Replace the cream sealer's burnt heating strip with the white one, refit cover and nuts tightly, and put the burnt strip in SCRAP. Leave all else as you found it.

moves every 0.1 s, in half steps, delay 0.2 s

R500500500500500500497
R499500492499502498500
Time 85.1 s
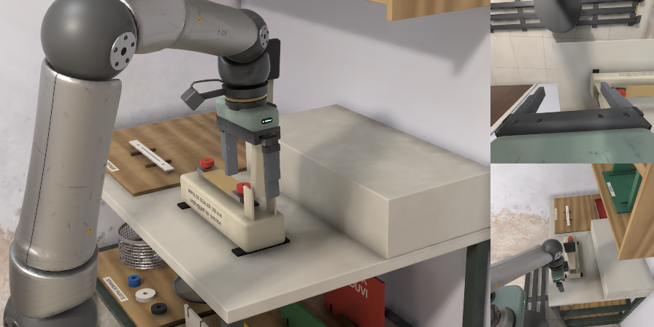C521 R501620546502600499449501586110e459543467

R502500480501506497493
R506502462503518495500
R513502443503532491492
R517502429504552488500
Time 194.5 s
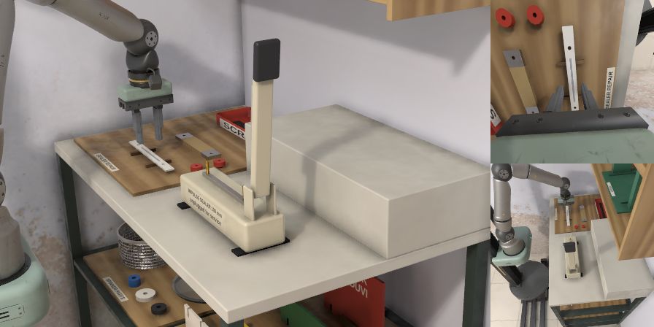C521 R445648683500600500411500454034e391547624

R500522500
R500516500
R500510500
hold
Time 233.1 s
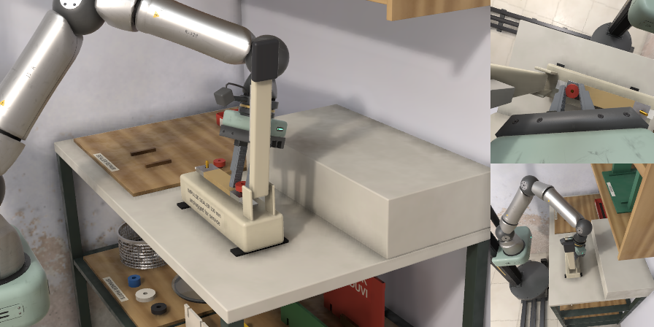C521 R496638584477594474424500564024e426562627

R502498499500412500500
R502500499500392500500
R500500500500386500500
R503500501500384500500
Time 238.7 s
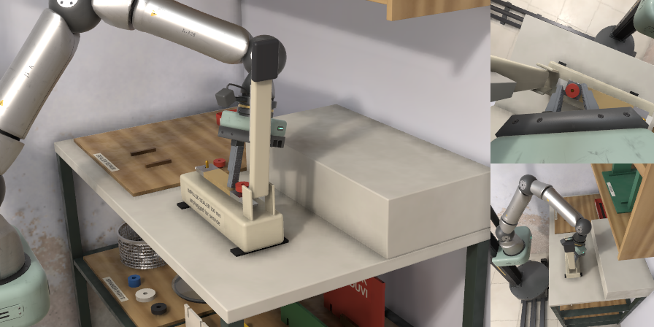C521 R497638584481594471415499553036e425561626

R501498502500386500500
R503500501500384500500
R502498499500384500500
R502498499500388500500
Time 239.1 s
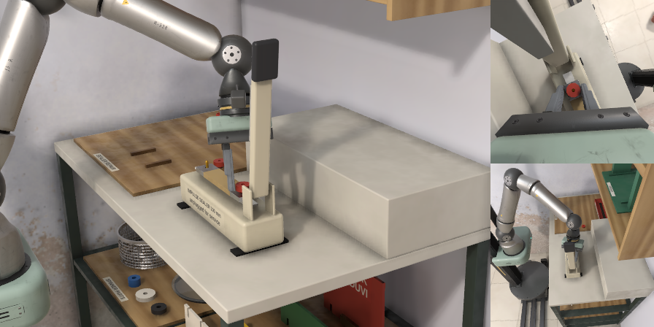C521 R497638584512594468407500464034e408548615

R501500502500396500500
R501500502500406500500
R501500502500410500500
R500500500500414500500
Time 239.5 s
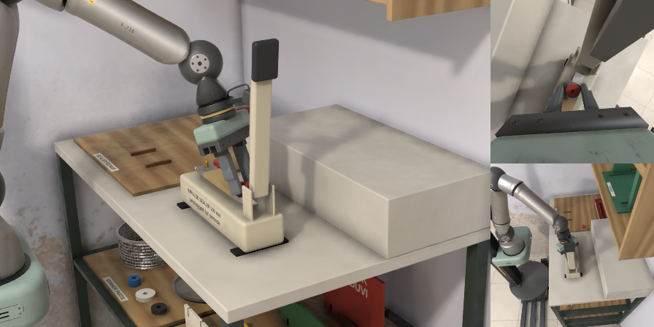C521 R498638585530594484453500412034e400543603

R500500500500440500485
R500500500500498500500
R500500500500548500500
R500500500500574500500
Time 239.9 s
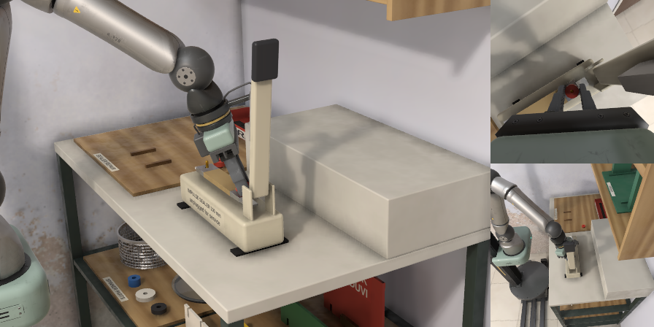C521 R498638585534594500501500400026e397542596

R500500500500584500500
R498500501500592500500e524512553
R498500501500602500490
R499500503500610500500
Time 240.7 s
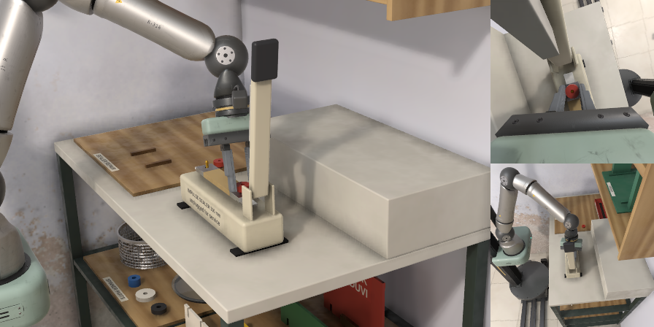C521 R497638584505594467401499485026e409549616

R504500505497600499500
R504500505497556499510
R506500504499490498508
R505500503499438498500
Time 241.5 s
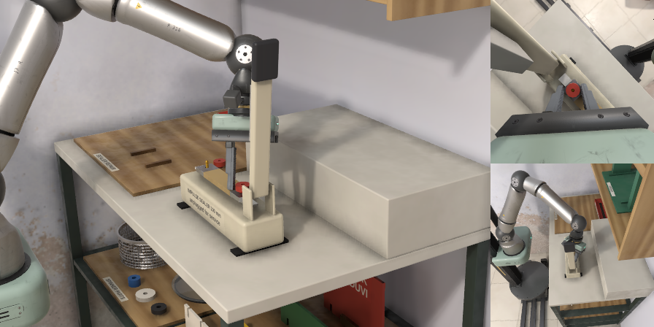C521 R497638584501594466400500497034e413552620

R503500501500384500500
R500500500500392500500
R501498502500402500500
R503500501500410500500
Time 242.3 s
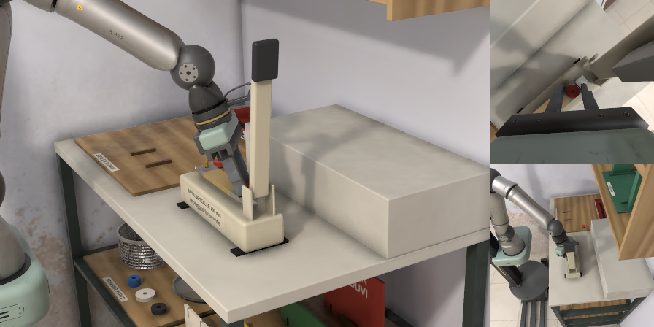C521 R498638585534594497493500400034e398542598

R500502500500564500500
R500502500500580500500
R500502500501588502500e520510546
R500502500500598500490
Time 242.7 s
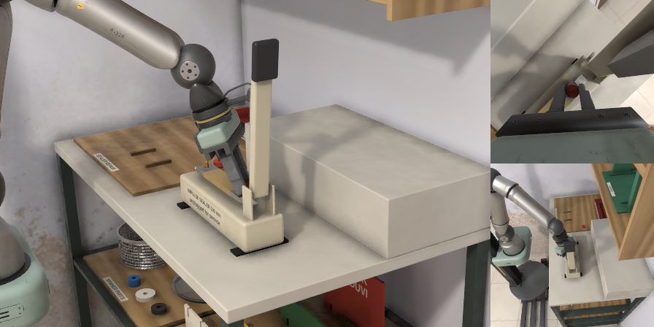C521 R498638584533594490470500405025e398542598

R500502500500608500500
R500502500500614500500
R501502502499616498500
R501502502499616498500
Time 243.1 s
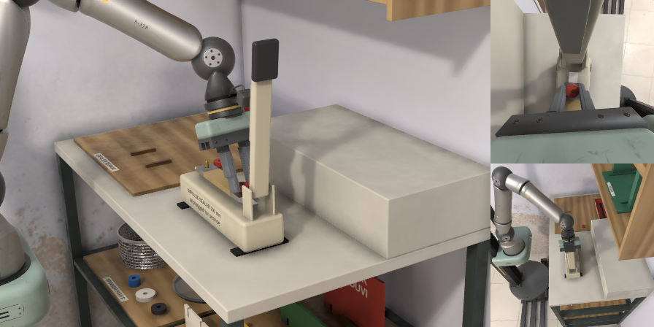C521 R497638584512594469407499463024e407548614

R501502504499614498500
R501502504497606499500
R503502503497588499500
R503502503498550501500
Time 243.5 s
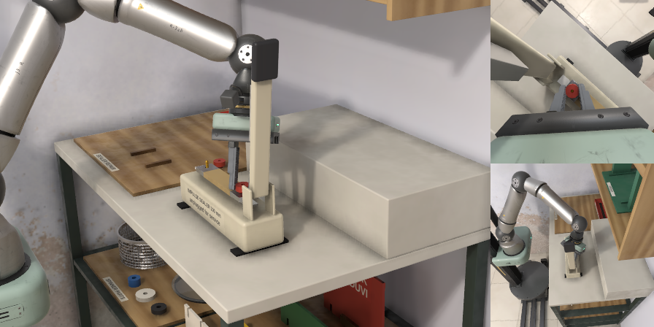C521 R496638584484594470411499546024e422558624

R505502503498518501504
hold
R505502503499500498500
hold
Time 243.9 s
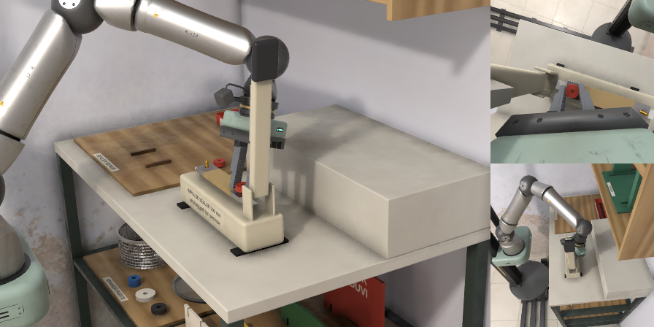C521 R496638584477594474424499565024e426562626

hold
R505502503499472498510
R507502502499440498500
R502498499500414500500
R502498499500396500500
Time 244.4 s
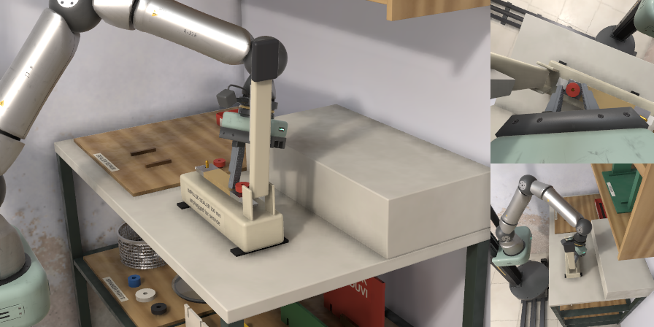C521 R497638584482594471415500553034e425561625

R500498500500386500500
R500498500500384500500
R503500501502384499500
R503500501502388499500
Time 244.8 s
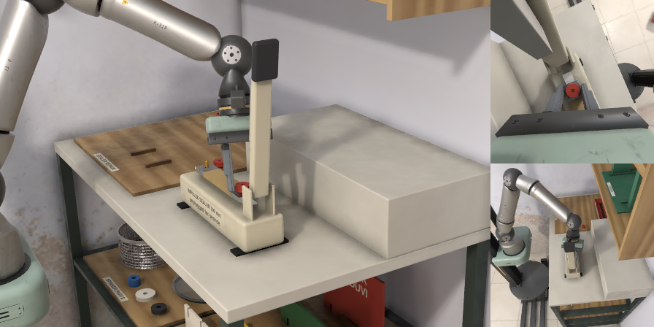C521 R497638584512594468407499464034e408548614

R503500501500396500500
R501500502500406500500
R501498502500412500500
R500498500500414500500
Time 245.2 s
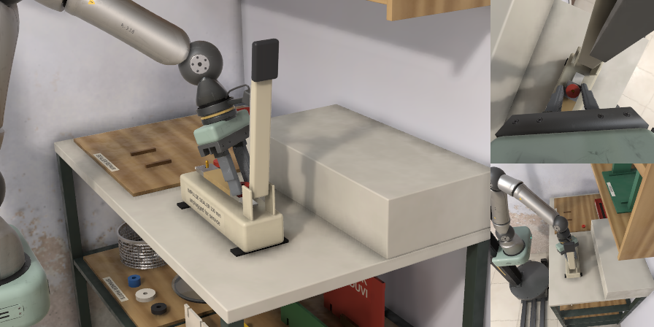C521 R498638585531594487461500408034e399543600

R500500500500438500484
R500500500500498500500
R500500500500548500500
R500502500500574500500
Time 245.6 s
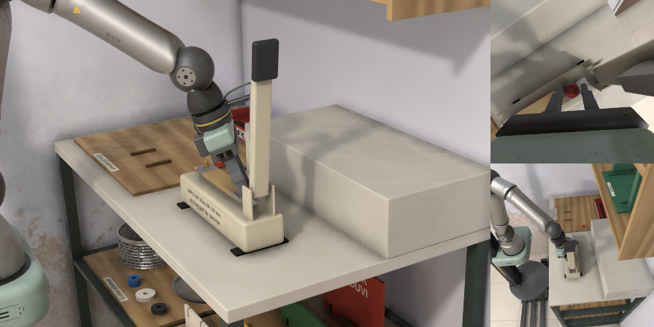C521 R498638585534594501501500400024e398542596

R500502500500584500500
R500502500500594500493e526514554
R500502500500604500500
R501502502500610500500
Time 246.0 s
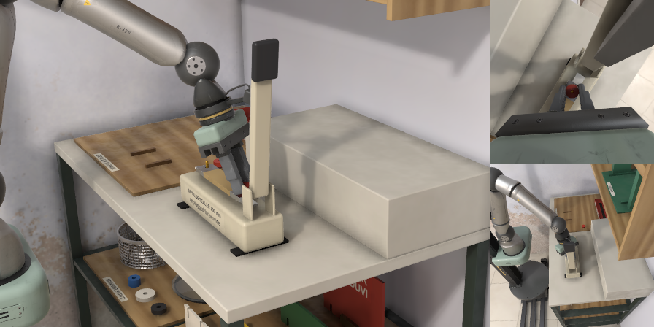C521 R497638584527594479439500421024e400544604

R501502502500616500500
R501502502500618500500
R501502504498616501500
R501500504498610501500
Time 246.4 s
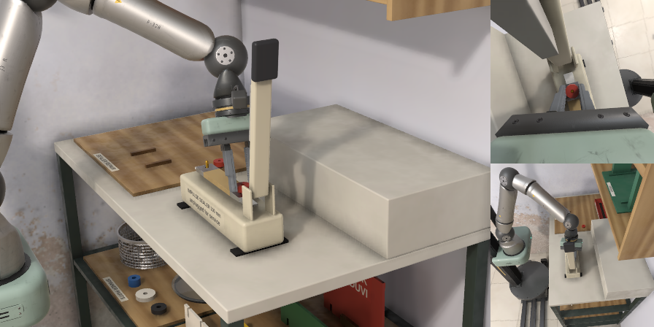C521 R497638584501594467400500496024e413552619

R504500505497598499500
R504500505499556498510
R505500503499492498500
R504500501497438499500
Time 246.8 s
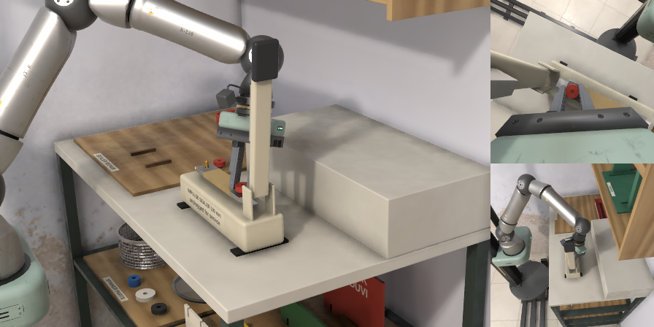C521 R496638584480594473419499558033e424560625

R502500499499406498500
R502500499500390500500
R502498499500384500500
R501498502500384500500
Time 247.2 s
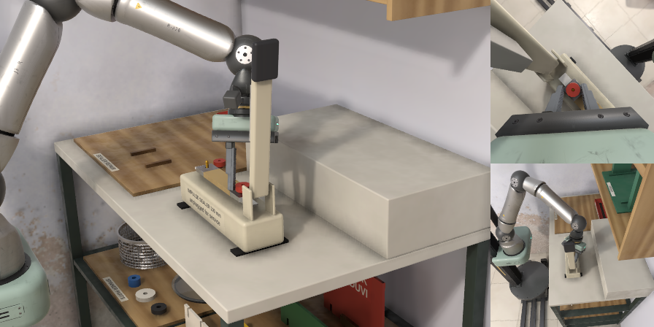C521 R497638584497594466400500509034e417555622

R500500500500384500500
R503500501500390500500
R503498501500402500500
R501500502500410500500
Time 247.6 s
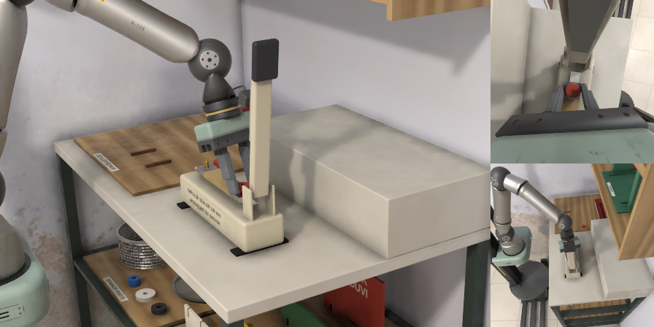C521 R497638584524594477431500428034e403545608

R500500500500414500500
R500500500500420500485
R500500500500466500500
R500500500500526500500
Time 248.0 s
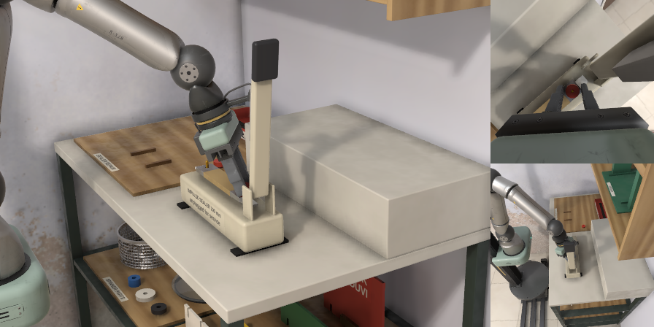C521 R498638585534594497492500400034e398542597

R500500500500564500500
R500500500500580500500
R498500501500588500500
R498500501500598500490e532516559
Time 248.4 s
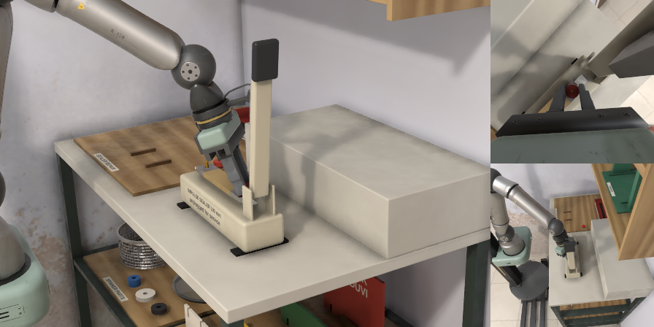C521 R498638584533594490470500405025e398542598

R498500501500608500500
R501500502500612500500
R501500502500616500500
R501500502499616498500
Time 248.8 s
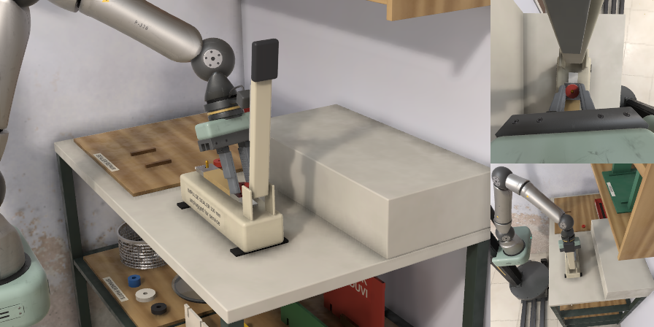C521 R497638584512594469407500463025e407548613

R501500504497614499500
R503500503497604499500
R503500503499588498500
R503500503499552498500
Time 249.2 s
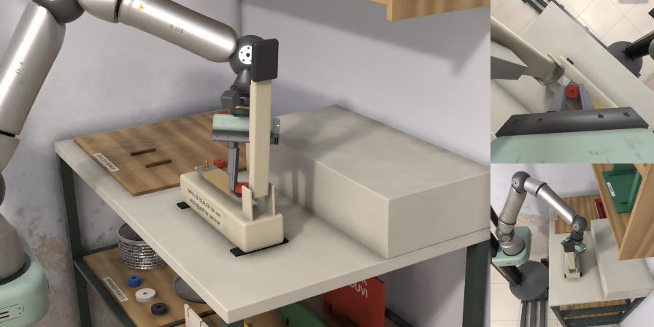C521 R496638584483594470411499546024e422558624

R505500503499518498500
hold
hold
R505500503499472498510
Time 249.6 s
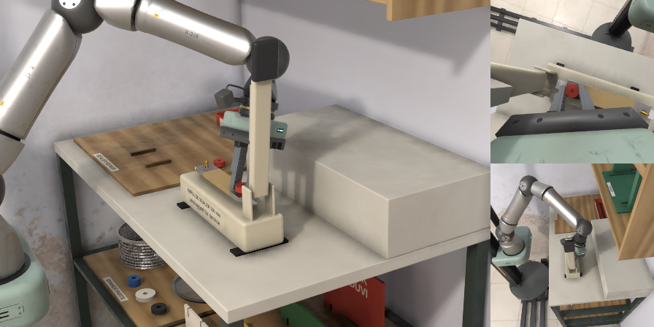C521 R496638584477594474424499565024e426561625

R504500501499442498500
R504500499499414498500
R502498499500394500500
R502498499500386500500
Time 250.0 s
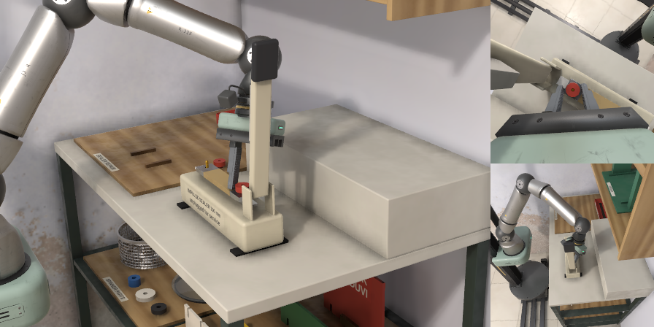C521 R497639584490594468405500530034e419556623

R503500501500384500500
R503500501500384500500
R501498502500386500500
R501498502500398500500
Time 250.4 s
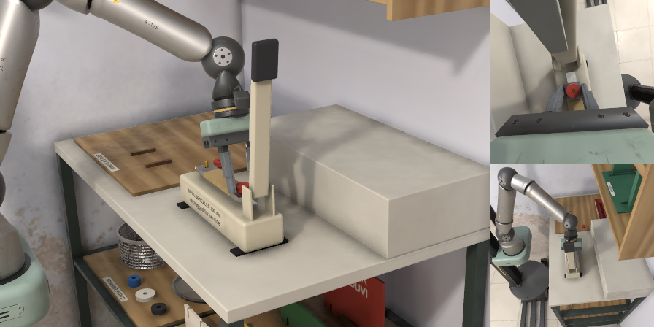C521 R498639584519594472417500444034e405546610

R501500502500406500500
R501500502500412500500
R500498500500414500500
R500500500500438500485
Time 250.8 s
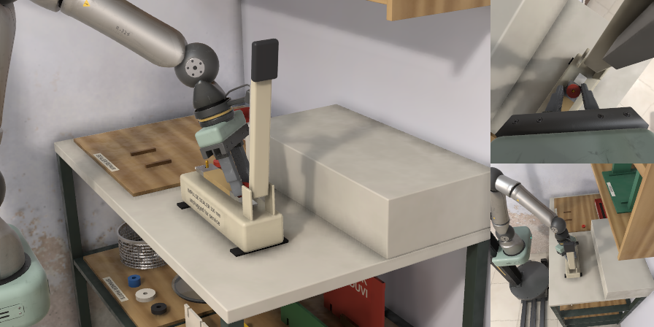C521 R498638585532594489469500405034e399543600

R500502500500498500500
R500500500500548500500
R500500500500574500500
R500500500500584500500
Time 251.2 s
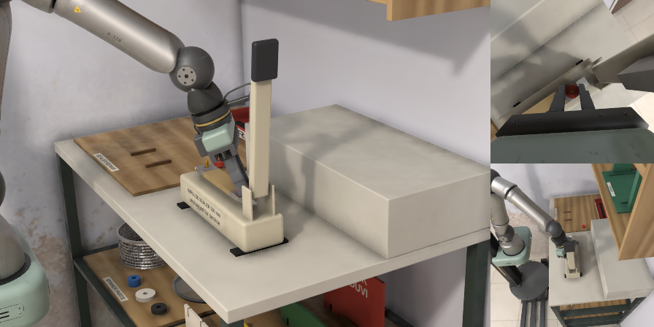C521 R498638584534594495485500401025e398542597

R500500500500594500491
R499500503502604499500e538520565
R499500503500610500500
R501500502500614500500
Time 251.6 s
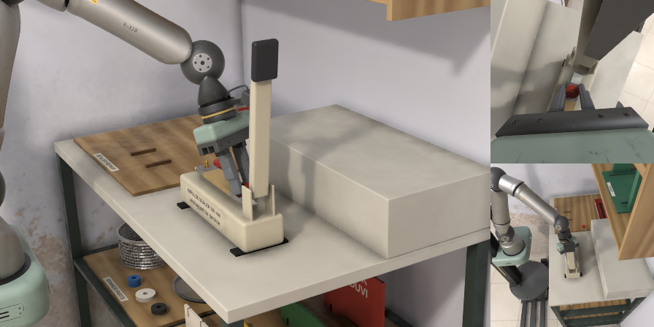C521 R497638584524594476431500427025e401544603

R501500502499618498500
R503500501499618498500
R503500503497610499500
R503500503497598499500
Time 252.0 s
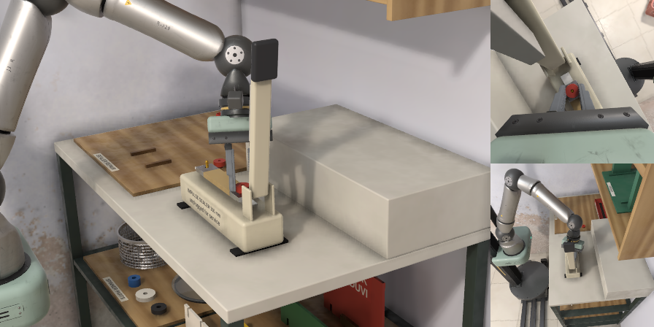C521 R496638584493594467402499518024e417554621

R505500503497556499510
R505500503499492498500
R507500502499438498500
R502498499499404498500
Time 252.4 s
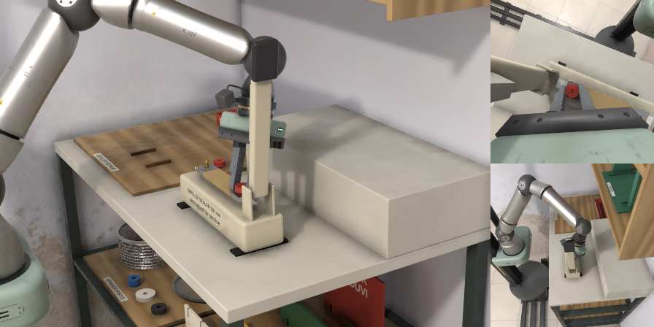C521 R497638584480594472418499557034e425560625

R502498499499390498500
R502500499500384500500
R503500501500384500500
R502500499500386500500
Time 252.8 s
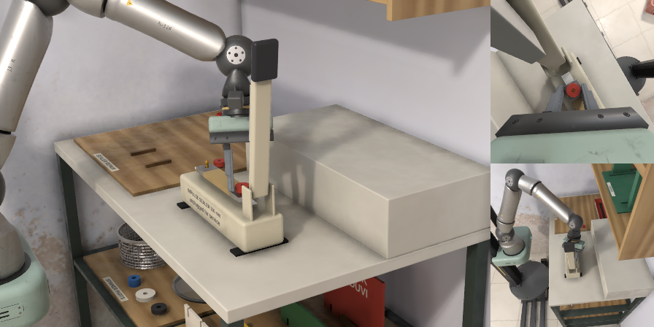C521 R497638584505594467401500486034e413552619

R501498502500390500500
R501498502500400500500
R500500500500410500500
R501500502500414500500
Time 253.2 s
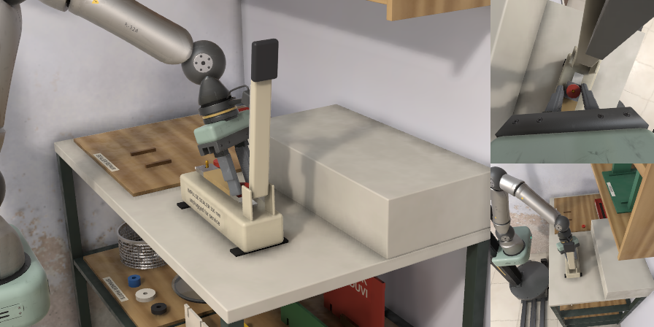C521 R498638584530594484453500412034e399543601

R501500502500418500482
R500500500500462500500
R500500500500520500500
R500500500500560500500
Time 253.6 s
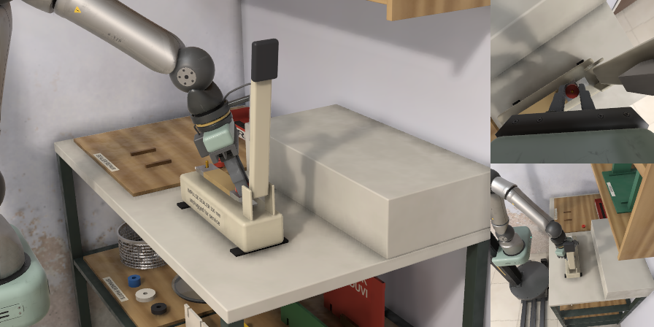C521 R498638585534594501502500400026e398542596

R500500500500578500500
R500500500500586500500
R500500500500592500500
R501500502500584500500e530518553
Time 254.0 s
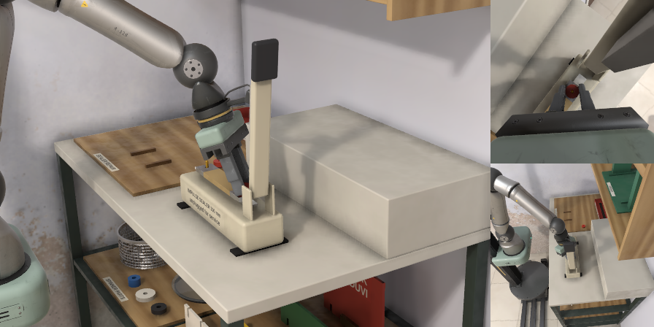C521 R498638584530594483450500413026e399543601

R501500502500568500500
R501500504500544500500
R501500504500520500500
hold
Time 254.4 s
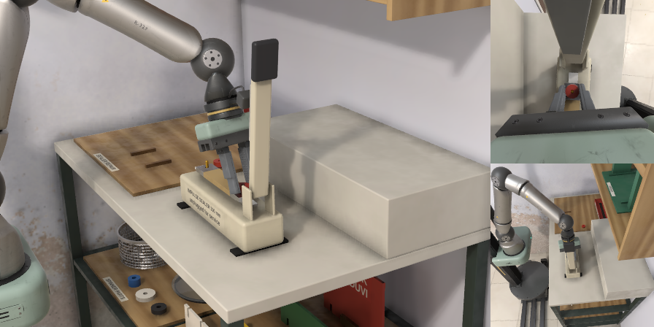C521 R497638584518594471416500446026e404546609

hold
R501500504500516500500
R501500504500532500500
R501500504500536500500
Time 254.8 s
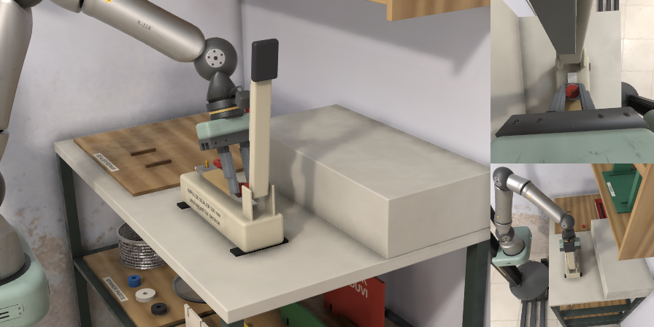C521 R497638584516594470411500453026e406547611

R502500506500538500500
R502500506500538500500
R504500505500538500500
R503500503499538498500
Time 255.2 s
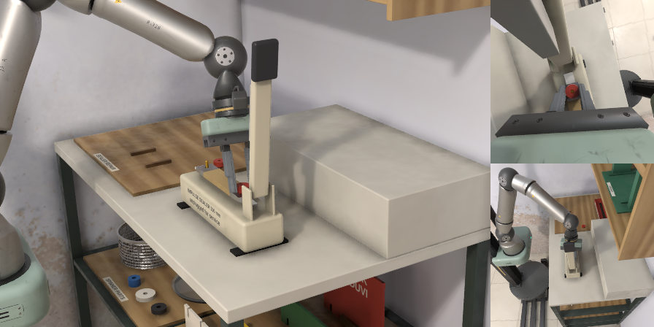C521 R497638584507594467402500478026e410549615

R503500503499540498500
R503500503499538498500
R504500501499538498500
R504500501500538500500
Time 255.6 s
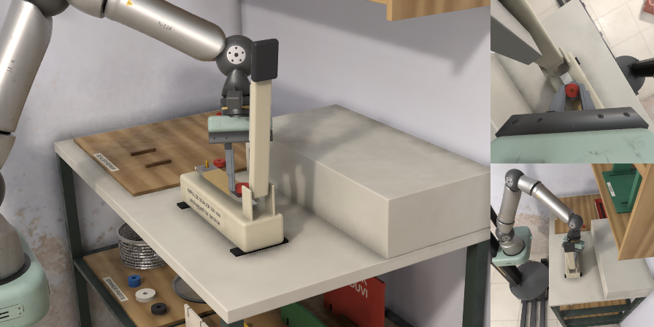C521 R497638584498594466400500506026e414553620

R504500501500536500500
R504500501497534499500
R505500503497536499500
R504500501499540498500
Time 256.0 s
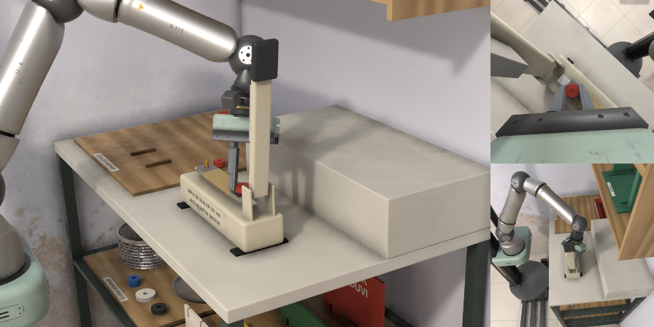C521 R496638584489594468404499529024e418555622

R504500501499540498500
R504500501499540498500
R504500501499538498500
R504500501497526499500
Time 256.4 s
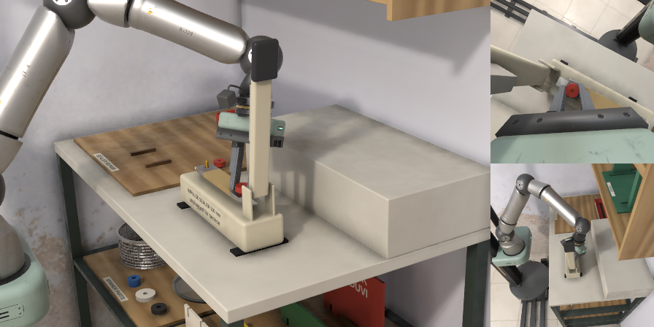C521 R496638584480594472417499556024e424560624

hold
hold
R500500500500500500500
hold
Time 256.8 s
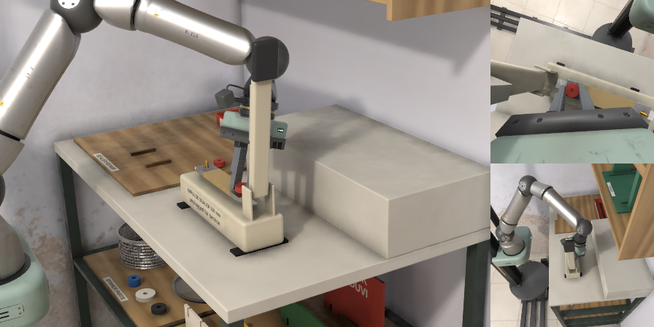C521 R496638584478594474423499563025e426561624

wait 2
R502500499500500500512
hold
R500500500
hold
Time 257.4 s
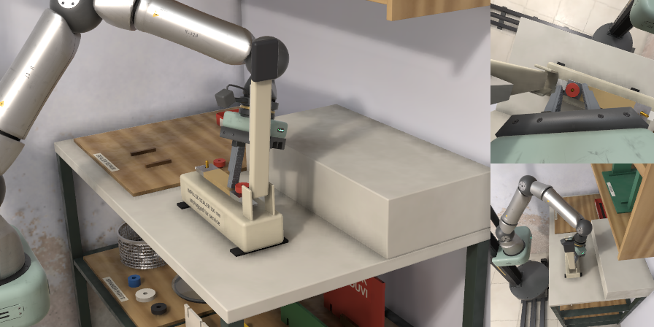C521 R497638584478594474423499563037e426561624

hold
R500492500500502500500
R501484502
R499474509499496498500
R492466520499486498500
R482462535502470499500
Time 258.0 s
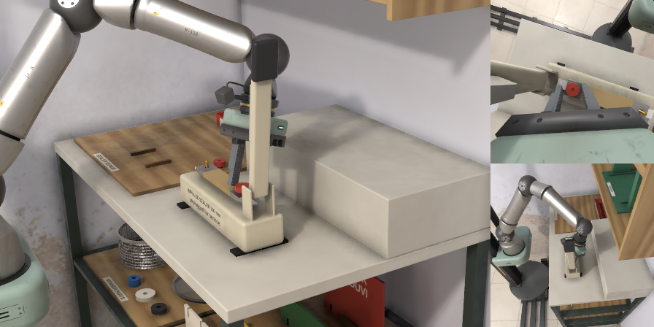C521 R497636585478594474423499564037e424560624

R478464549504454501500
R477472563509440501500
R479484570511426501500
R484496573513418500500
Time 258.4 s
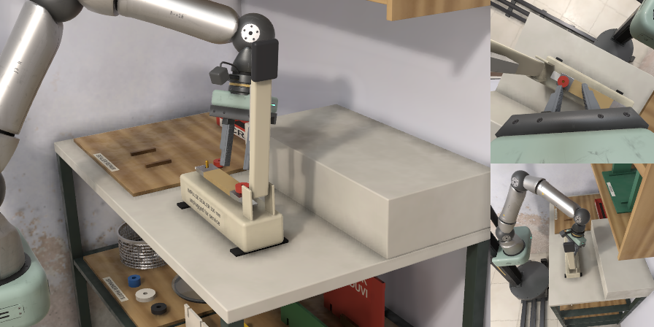C521 R493629592485595471411499545037e415554623

R491504575517414501500
R497506573516412499500
R497506573513412496500
R497506573508410493500
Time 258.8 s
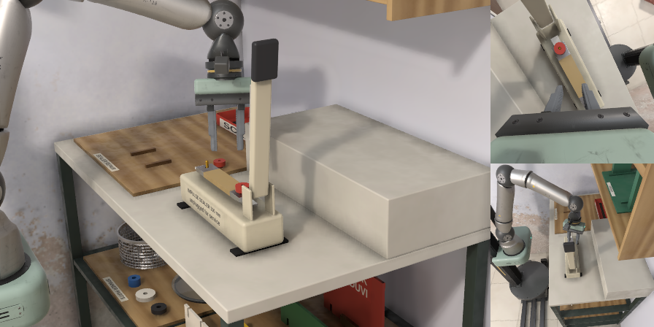C521 R490627610503598479403498477037e400546614

R497506573505410490500
R497506573500410487500
R497506573497412484503
R495506573494414481500
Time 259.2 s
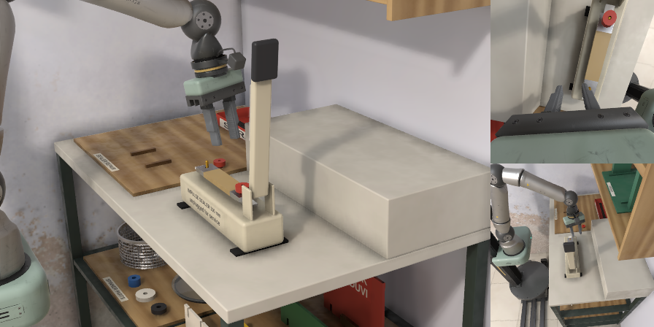C521 R489629626520598492441505420037e394543608

R495510573491416480500
R494520576492424482500
R491532575493434485500
R487544576497446491500
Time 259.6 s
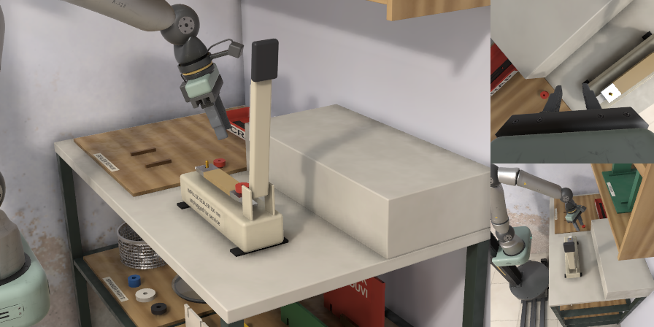C521 R488631643535594505503504400040e391542606

R487554574499456496500
R487556563499464498500
R489550550500474500500
R494538534502484499500
